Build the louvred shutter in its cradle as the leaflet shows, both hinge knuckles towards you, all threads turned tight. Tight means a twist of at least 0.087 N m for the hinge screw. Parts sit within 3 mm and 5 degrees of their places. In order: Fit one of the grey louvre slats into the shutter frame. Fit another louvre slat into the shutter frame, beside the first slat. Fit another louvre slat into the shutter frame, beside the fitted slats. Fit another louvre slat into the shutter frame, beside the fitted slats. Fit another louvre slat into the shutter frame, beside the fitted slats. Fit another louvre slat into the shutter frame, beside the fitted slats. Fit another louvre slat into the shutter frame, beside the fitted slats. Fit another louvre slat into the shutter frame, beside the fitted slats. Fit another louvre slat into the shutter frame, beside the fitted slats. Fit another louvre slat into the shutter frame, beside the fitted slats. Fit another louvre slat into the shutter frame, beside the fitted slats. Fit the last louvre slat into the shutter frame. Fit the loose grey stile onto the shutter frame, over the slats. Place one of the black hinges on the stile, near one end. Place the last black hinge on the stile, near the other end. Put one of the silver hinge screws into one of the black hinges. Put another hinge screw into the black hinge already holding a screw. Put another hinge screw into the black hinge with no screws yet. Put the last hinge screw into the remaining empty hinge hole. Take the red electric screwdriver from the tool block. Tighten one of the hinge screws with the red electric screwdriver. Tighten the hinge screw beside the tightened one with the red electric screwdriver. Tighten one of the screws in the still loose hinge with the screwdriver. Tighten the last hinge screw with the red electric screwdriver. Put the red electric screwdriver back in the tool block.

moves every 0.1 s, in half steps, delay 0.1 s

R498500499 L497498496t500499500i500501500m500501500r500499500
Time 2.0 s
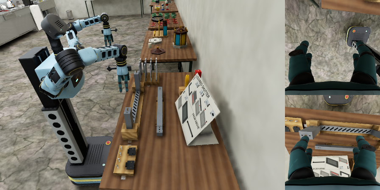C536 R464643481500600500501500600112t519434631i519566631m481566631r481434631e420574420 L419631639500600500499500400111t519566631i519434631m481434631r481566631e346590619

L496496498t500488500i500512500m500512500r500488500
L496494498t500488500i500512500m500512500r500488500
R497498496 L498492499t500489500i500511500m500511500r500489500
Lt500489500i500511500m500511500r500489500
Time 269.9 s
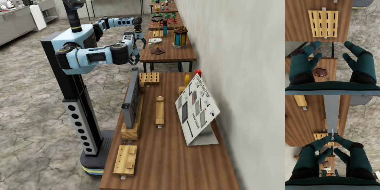C536 R477642558502596530400500509006t519490631i519512631m481511631r481491631e467586463 L487641628501600501400501509056t518536631i519463631m481464631r481536631e412590648

R501528538
R499516515
hold
hold
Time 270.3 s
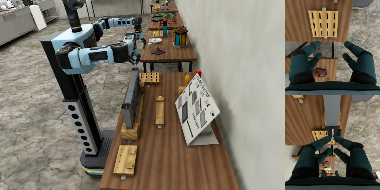C536 R478646565503595530400500509006t519490631i519512631m481511631r481491631e466589472 L487641628501600500400501509056t518536631i519463631m481464631r481536631e412590648

hold
hold
hold
hold
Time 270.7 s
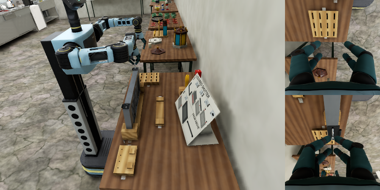C536 R478646566503595530400500509006t519490631i519512631m481511631r481491631e466589473 L487641628501600500400501509056t518536631i519463631m481464631r481536631e412590648

R495498496
hold
hold
hold
R499510502
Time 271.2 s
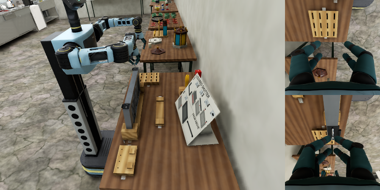C536 R477646565503595531400500509006t519490631i519512631m481511631r481491631e466589472 L487641628501600500400501509056t518536631i519463631m481464631r481536631e412590648

R500520504
R500522504
R500516504
R499508502
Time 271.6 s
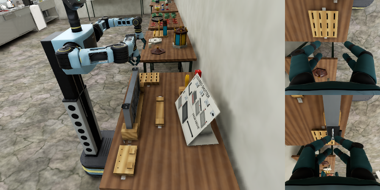C536 R478648566503595530400500509006t519490631i519512631m481511631r481491631e465590473 L487641628501600500400501509056t518536631i519463631m481464631r481536631e412590648

hold
hold
hold
R497500501
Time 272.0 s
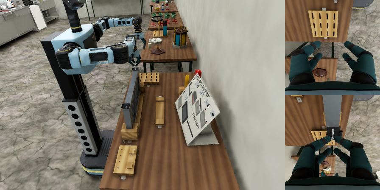C536 R478650567503595530400500509006t519490631i519512631m481511631r481491631e465590474 L487641628501600500400501509056t518536631i519463631m481464631r481536631e412590648

R496502503
R498504504
R499506502
R498508499
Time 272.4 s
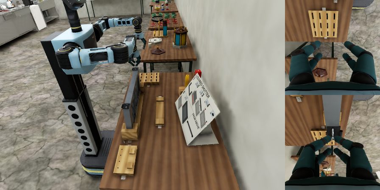C536 R478650567503595530400500509006t519490631i519512631m481511631r481491631e465591475 L487641628501600500400501509056t518536631i519463631m481464631r481536631e412590648

R497508496
R497506496
hold
hold
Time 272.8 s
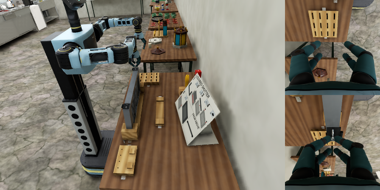C536 R478652567503595531400500509006t519490631i519512631m481511631r481491631e465591475 L487641628501600500400501509056t518536631i519463631m481464631r481536631e412590648

hold
R496508498
R496518498
R496524498
R498524499
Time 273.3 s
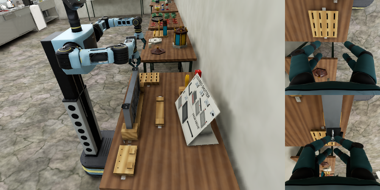C536 R478653567503595530400500509006t519490631i519512631m481511631r481491631e465592475 L487641628501600500400501509056t518536631i519463631m481464631r481536631e412590648

R498518499
R496514498
hold
hold
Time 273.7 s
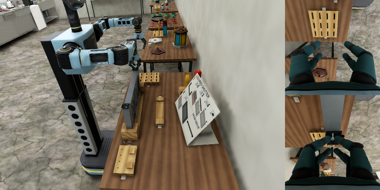C536 R478657567503595531400500509006t519490631i519512631m481511631r481491631e465594475 L487641628501600500400501509056t518536631i519463631m481464631r481536631e412590648

hold
hold
Rt500501500i500499500
Rt501500500i500499500
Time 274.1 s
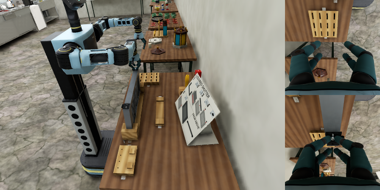C536 R478657567503595531400500509006t519490631i519512631m481511631r481491631e465594475 L487641628501600500400501509056t518536631i519463631m481464631r481536631e412590648

Rt500498500i500502500m500502500r500498500
Rt500496500i500504500m500504500r500495500
hold
Rt500497500i500501500r500496500
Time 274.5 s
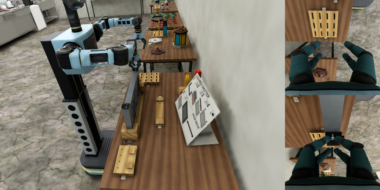C536 R478657567503595530400500509010t519488631i519514631m481512631r481489631e465594475 L487641628501600500400501509056t518536631i519463631m481464631r481536631e412590648

hold
Rm500501500
hold
R499498497
R499494497
R499488497
R496480498
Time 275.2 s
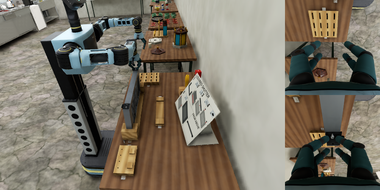C536 R478657567503595530400500509014t519485631i519515631m481515631r481485631e465594475 L487641628501600500400501509056t518536631i519463631m481464631r481536631e412590648

R496468498
R496460498
R498456499
R499464497
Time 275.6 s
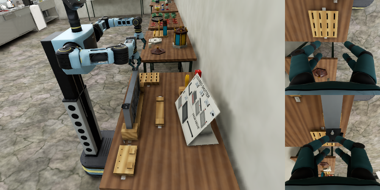C536 R478652567503595531400500509014t519485631i519515631m481515631r481485631e465592475 L487641628501600500400501509056t518536631i519463631m481464631r481536631e412590648

hold
hold
hold
hold
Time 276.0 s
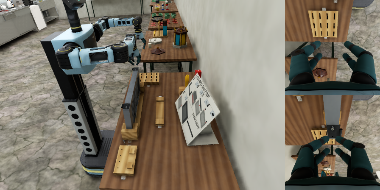C536 R478648567503595531400500509014t519485631i519515631m481515631r481485631e465590475 L487641628501600500400501509056t518536631i519463631m481464631r481536631e412590648

R495484469499492502500t499489499i500512500m500512500r500488500
R492472438496482503500t499477499i500524500m500524500r500476500
R490466400496472503500t500469500i500534500m500534500r500466500
R487470379494466504500t500463500i500538500m500538500r500462500e506480401
R486480362494462504500t500473500i500528500m500528500r500472500
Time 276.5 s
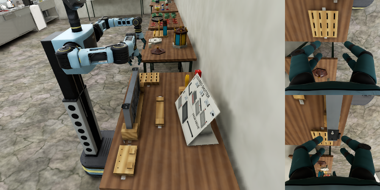C536 R477645559500596529400499501055t518464631i519535632m481535632r481465632e466588467 L487641628501600500400501509056t518536631i519463631m481464631r481536631e412590648

R485486360491462505500i500520499m500520499r500480499
R484492359491460505500t500492499
R485494360490460506500i500505499
R484496357492460507500
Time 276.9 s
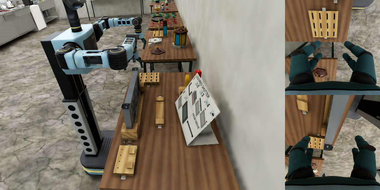C536 R475642536492596525402497480112t518436631i519564632m481565631r481435632e465586447 L487641628501600500400501509056t518536631i519463631m481464631r481536631e412589648

R484496357492462507500
R484494357493462505500
R484494357491460505500
R484494359491460505500
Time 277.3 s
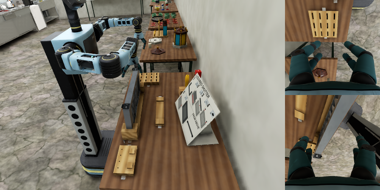C536 R473641512484597519409493458112t518434631i519566631m481566631r481434631e458587429 L487641628501600500400501509056t518536631i519463631m481464631r481536631e412589648

R482496358491460505500
R479496359489460504500
R475498359489458504500
R472498360488456501500
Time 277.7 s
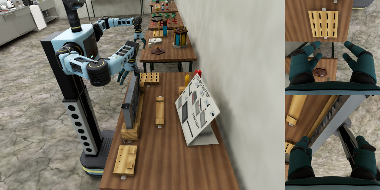C536 R470640488479597511421490439112t518434631i519566631m481566631r481434631e447586414 L487641628501600500400501509056t518536631i519463631m481464631r481536631e412589648

R472498360489454499500
R469498361487454498500
R467500360487454498500
R467500362487454498500
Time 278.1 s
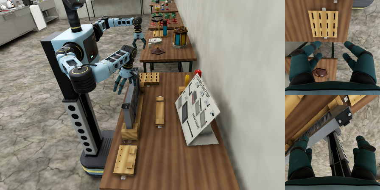C536 R466640464479598500439486422112t518434631i519566631m481566631r481434631e433586403 L487641628501600500400501509056t518536631i519463631m481464631r481536631e412589648

R467500362488454497500
R467500362488454497500
R465500361487454498500
R465506361489454499500
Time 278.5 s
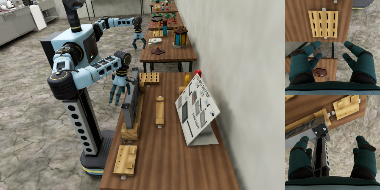C536 R461640441482598488462482409112t518434631i519566631m481566631r481434631e415586395 L487641628501600500400501509056t518536631i519463631m481464631r481536631e412589648

R467518366489456499500
R471550384490464497500
R475582408492474498500
R483612443
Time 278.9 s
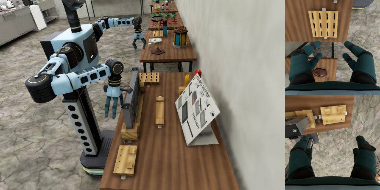C536 R456643418487597480485478404112t518434631i519566631m481566631r481434631e396587393 L487641628501600500400501509056t518536631i519463631m481464631r481536631e412589648

R492628472
R496638494
R498640504
R497642510
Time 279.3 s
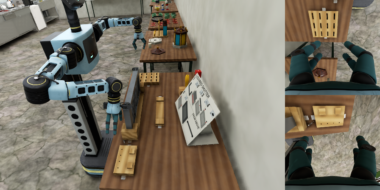C536 R454663411488597477491476403112t518434631i519566631m481566631r481434631e395588393 L487641628501600501400501509056t518536631i519463631m481464631r481536631e413589648

R497642512e565530503
R498642513
R498636513
R498618513
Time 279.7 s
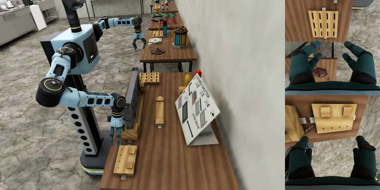C536 R455688413488597477491476404112t518434631i519566631m481566631r481434631e405593393 L487641628501600501400501509056t518536631i519463631m481464631r481536631e412589648

R497596512
R498558508
hold
R497506501
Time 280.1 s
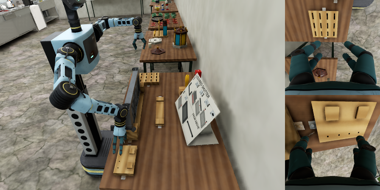C536 R455706415488597477491475403112t518434631i519566631m481566631r481434631e416600396 L487641628501600501400501509056t518536631i519463631m481464631r481536631e412589648

hold
hold
R500526500
R502550501503500499500
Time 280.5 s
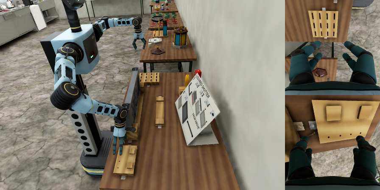C536 R454707415489597477491476403112t518434631i519566631m481566631r481434631e416600397 L487641628501600500400501509056t518536631i519463631m481464631r481536631e412589648

R499558502
R495546502
R487526500503498499500
R479512501
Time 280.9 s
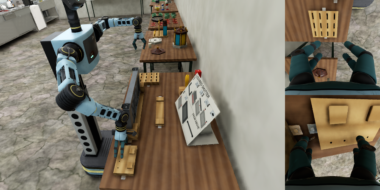C536 R455715415489597478491477403112t518434631i519566631m481566631r481434631e419604399 L487641628501600501400501509056t518536631i519463631m481464631r481536631e412589648

R478502500
R475500501
R477500502
R477500502
